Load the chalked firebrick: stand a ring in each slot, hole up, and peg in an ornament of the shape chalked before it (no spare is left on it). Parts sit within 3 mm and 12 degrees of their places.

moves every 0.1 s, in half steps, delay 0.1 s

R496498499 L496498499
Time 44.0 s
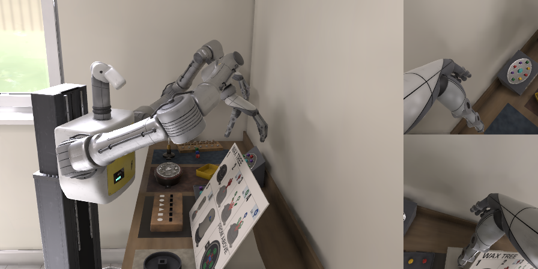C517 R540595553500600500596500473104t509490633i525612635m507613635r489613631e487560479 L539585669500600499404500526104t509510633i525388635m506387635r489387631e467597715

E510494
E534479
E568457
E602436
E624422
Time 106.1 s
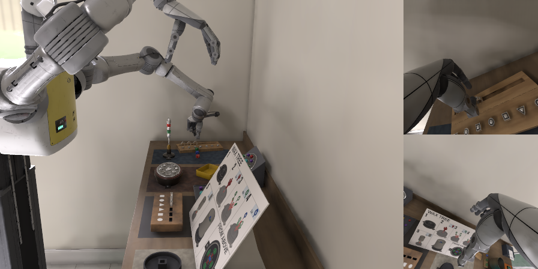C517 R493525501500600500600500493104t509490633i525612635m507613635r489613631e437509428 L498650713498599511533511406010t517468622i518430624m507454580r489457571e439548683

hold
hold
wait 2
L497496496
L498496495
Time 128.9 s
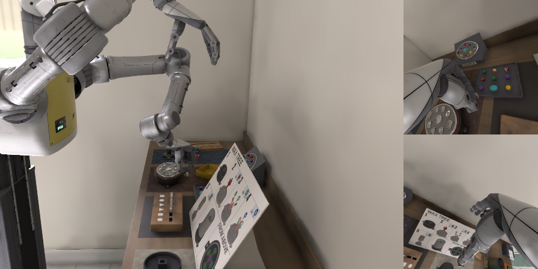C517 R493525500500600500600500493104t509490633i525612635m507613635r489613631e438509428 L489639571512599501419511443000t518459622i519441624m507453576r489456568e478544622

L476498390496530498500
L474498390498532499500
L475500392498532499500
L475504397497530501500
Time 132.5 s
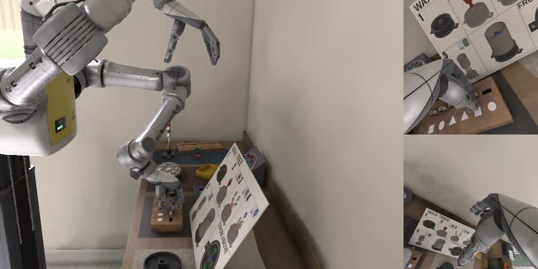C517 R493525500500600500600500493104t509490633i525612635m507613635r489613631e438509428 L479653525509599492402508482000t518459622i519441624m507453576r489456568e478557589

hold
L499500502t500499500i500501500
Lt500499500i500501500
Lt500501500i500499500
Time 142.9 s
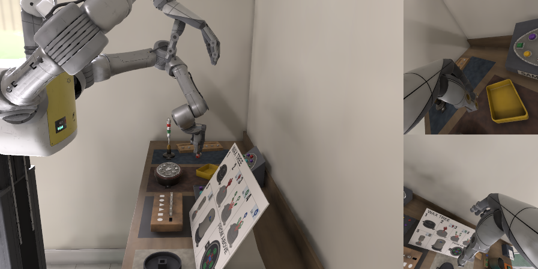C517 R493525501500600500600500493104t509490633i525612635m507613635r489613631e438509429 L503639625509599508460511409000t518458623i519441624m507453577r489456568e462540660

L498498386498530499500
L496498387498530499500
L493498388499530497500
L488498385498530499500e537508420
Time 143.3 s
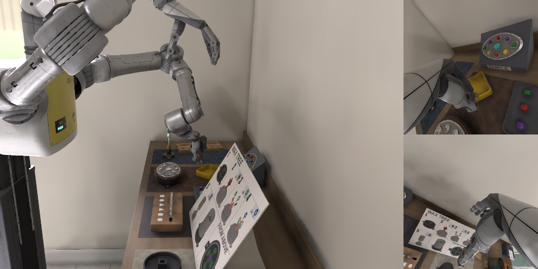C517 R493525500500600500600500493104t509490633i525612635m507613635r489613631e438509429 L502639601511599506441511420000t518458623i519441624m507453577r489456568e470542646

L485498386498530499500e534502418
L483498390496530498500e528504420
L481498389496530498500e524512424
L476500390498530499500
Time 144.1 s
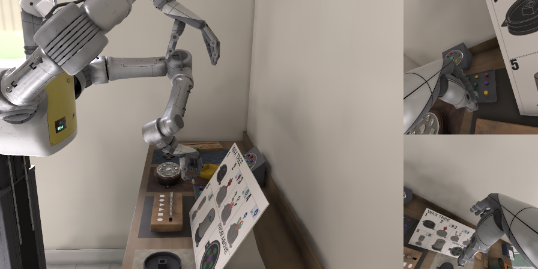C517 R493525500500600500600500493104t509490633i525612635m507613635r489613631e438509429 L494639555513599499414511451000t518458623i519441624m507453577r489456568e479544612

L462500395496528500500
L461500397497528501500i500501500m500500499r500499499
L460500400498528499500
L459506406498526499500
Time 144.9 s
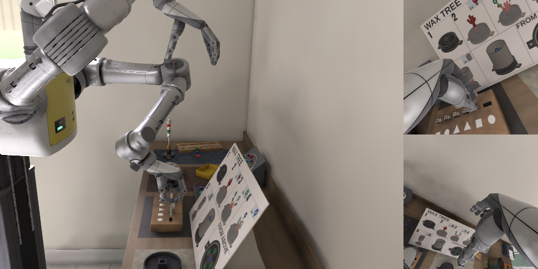C517 R493525500500600500600500493104t509490633i525612635m507613635r489613631e438509429 L480643518512599493402511482000t518458623i519440625m507453576r489455568e477550583

L492526489498504499500
L496514498
hold
L498498504
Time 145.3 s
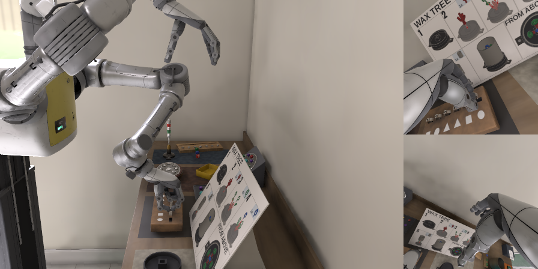C517 R493525500500600500600500493104t509490633i525612635m507613635r489613631e438509429 L479647516512599493402511484000t518458623i519440625m507453576r489455568e477553581

L498498504
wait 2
L498498504
L499500506
hold
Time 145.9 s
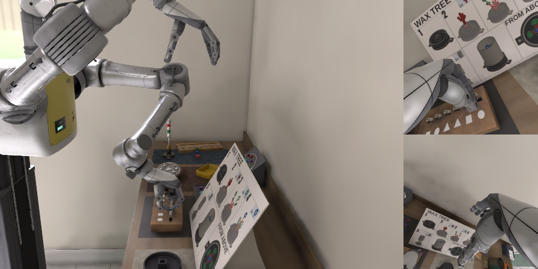C517 R493525500500600500600500493104t509490633i525612635m507613635r489613631e438509429 L479647516512599492402511484000t518458623i519440625m507453576r489455568e477553581

hold
hold
L496506503491500491500
L495514502484500483500
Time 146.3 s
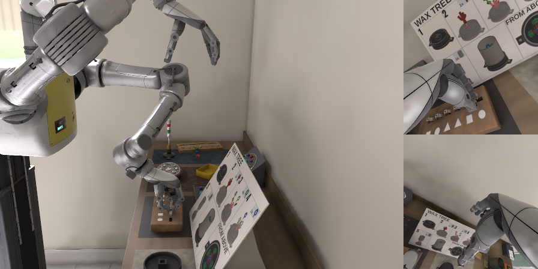C517 R493525500500600500600500493104t509490633i525612635m507613635r489613631e438509429 L479647517513599492402511484000t518458623i519440625m507453576r489455568e477554581

L494516503487500486500
L496512503
hold
hold
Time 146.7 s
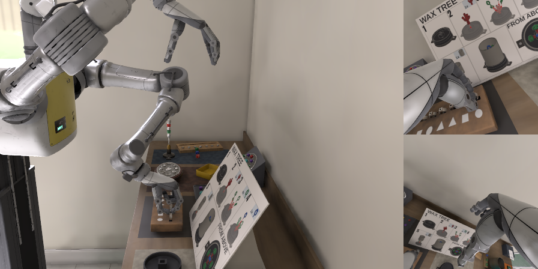C517 R493525500500600500600500493104t509490633i525612635m507613635r489613631e438509429 L479650517520597485403517483000t518458623i519440625m507453576r489455568e477557581

L497498501
hold
hold
L499502502
L499506502
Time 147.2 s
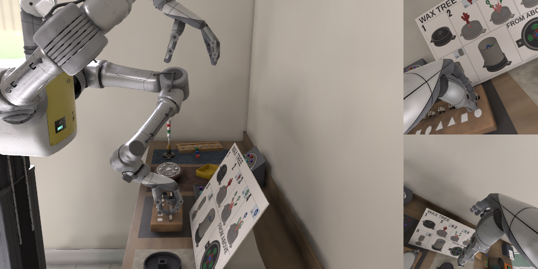C517 R493525500500600500600500493104t509490633i525612635m507613635r489613631e438509429 L479650516520597485403518483000t518458623i519440625m507453576r489455568e477557581

L499508502
L498508504
L498506504
L496504503
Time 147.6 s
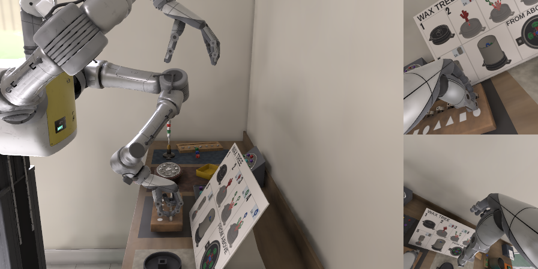C517 R493525500500600500600500493104t509490633i525612635m507613635r489613631e438509429 L479652516520597485403518483000t518458623i519440625m507453576r489455568e476558581

hold
hold
L499500502
hold
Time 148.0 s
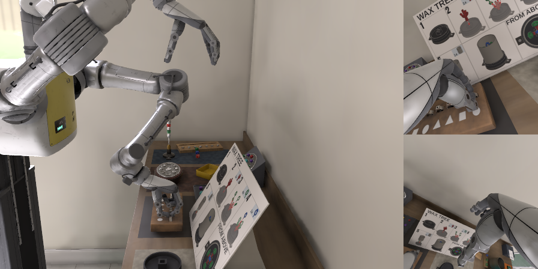C517 R493525500500600500600500493104t509490633i525612635m507613635r489613631e438509429 L479653516520597485403518483000t518458623i519440625m507453576r489455568e476558580

Lt500498499
Lt500499500i500501500
L499502502t500501500i500499500
L499500502
L498496504t500501500i500498500
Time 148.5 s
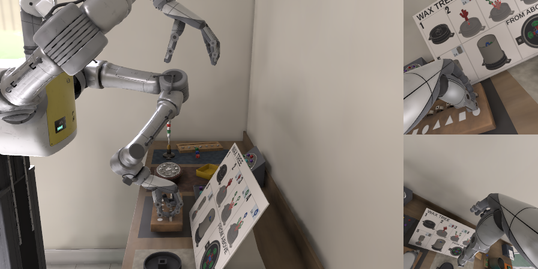C517 R493525500500600500600500493104t509490633i525612635m507613635r489613631e438509429 L479653516520597485403518483000t518459623i519440624m507453576r489455568e476559580

L498484504t500502500
L498470504t499503500i499496500m500500501r500500501
L499456515501496498500t499506500i499494500m500500502r500501502
L502446535501492498500t499508500i499492499m500500502r500501503
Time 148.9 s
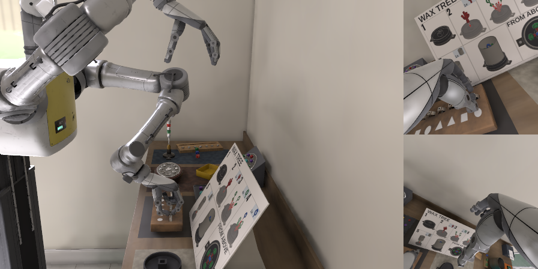C517 R493525500500600500600500493104t509490633i525612635m507613635r489613631e438509429 L479649517520597485403518483000t518461623i519437625m507453577r489456568e477555582

L504450565502482501500m500500502
L509460590502474501500m500500502
L510476607504470502500r500500501
L509488613504470502500
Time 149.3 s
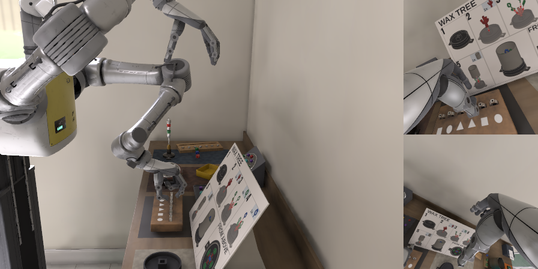C517 R493525500500600500600500493104t509490633i525612635m507613635r489613631e438509429 L480640531522597489406518470010t517468623i518430624m507453579r489457571e479548593

L510496616503468504500e506500584
L510498616503466504500e502506587
L512500616504466502500
L512500616504468502500
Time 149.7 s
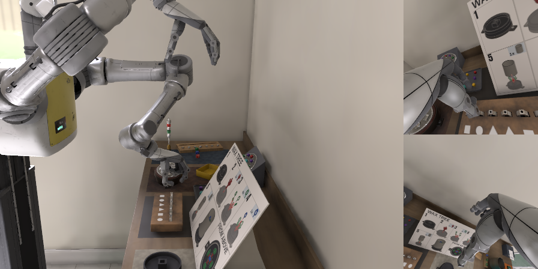C517 R493525500500600500600500493104t509490633i525612635m507613635r489613631e437509429 L483639554522598495415516450011t517468623i518430624m507453580r489457571e480548610

L512500616504468502500
L510500616503468504500
L510500616503466504500
L510498616503466504500
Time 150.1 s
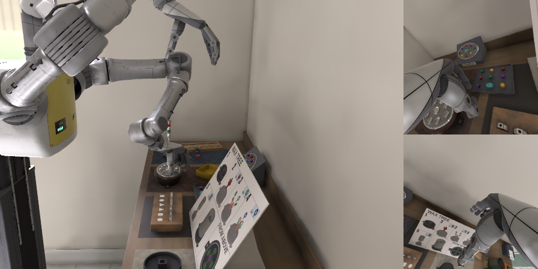C517 R493525500500600500600500493104t509490633i525612635m507613635r489613631e437509429 L485639578520598501428515432011t517468623i518430624m507453580r489457571e477546629

L511498614503468504500
L511500614503468504500
L511500614503468504500
L511498614503468504500
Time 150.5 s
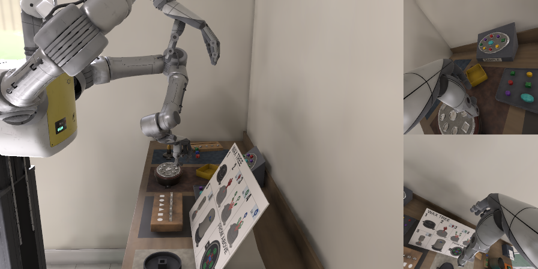C517 R493525500500600500600500493104t509490633i525612635m507613635r489613631e437509429 L488639602517598506445514418011t517468623i518430624m507453580r489457571e470544647

L511498614501468503500
L511498614501468503500
L511498614501468503500
L511498614503468504500e455486556
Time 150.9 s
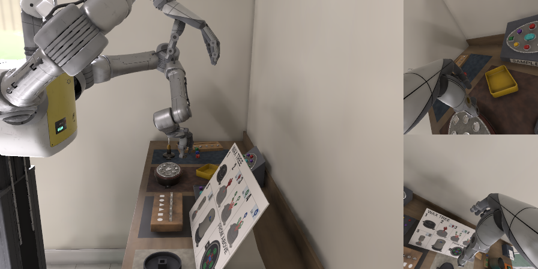C517 R493525501500600500600500493104t509490633i525612635m507613635r489613631e437509429 L490639626512599510465514407011t517468623i518430624m507453580r489457571e459541664

L512498612501468503500e456486549
L512498612501468503500
L509498613501468503500
L512498612501468503500
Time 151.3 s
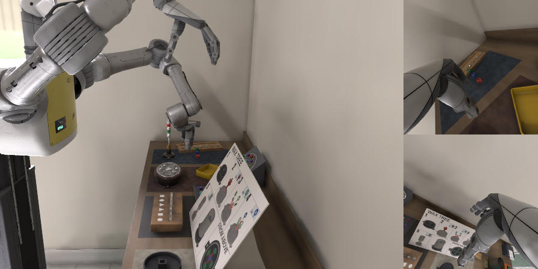C517 R493525501500600500600500493104t509490633i525612635m507613635r489613631e438509428 L492639649507599512486513402011t517468623i518430624m507453580r489457571e449538674

L512496612501468503500
L512498612499468502500
L511500614499468502500
L512504612499470502500
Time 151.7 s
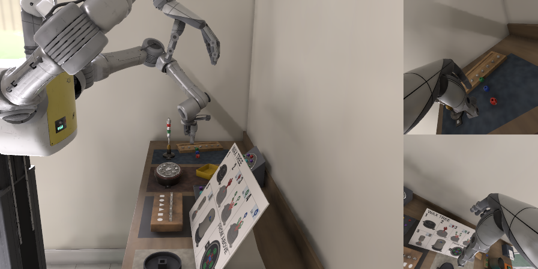C517 R493525501500600500600500493104t509490633i525612635m507613635r489613631e438509428 L495639673502599512509512401011t517468623i518430624m507453580r489457571e442539681

L509518608501470503500
L509532599501472503500
L506548575500478500500e518538491
L504556549500486500500
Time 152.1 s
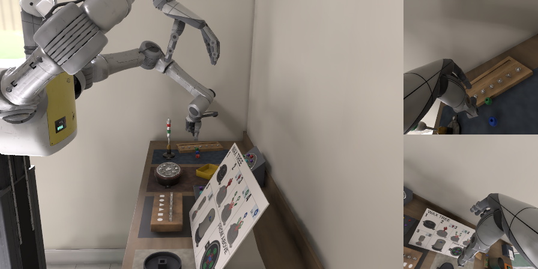C517 R493525501500600500600500493104t509490633i525612635m507613635r489613631e438509428 L497644695497599512529512405011t517468623i518430624m507453580r489457571e441544682

L500550522
L499536506
L498518499
L497506496501500498500
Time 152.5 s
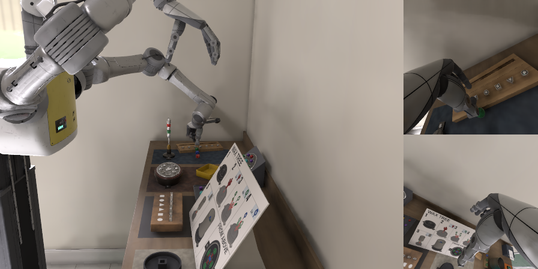C517 R493525501500600500600500493104t509490633i525612635m507613635r489613631e437509428 L498654700497599511533512406011t517468623i518430624m507453580r489457571e444550680

hold
hold
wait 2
L497496496
L498494495
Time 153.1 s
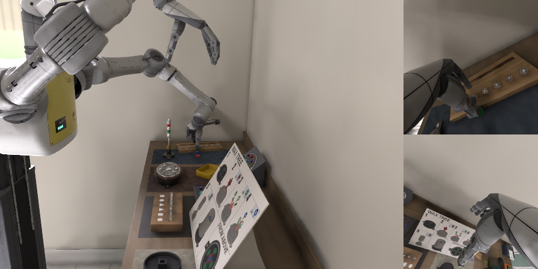C517 R493525501500600500600500493104t509490633i525612635m507613635r489613631e438509428 L498655699497599512533512406011t517468623i518430624m507453580r489457571e444550680

hold
hold
hold
L497504496
L496508495
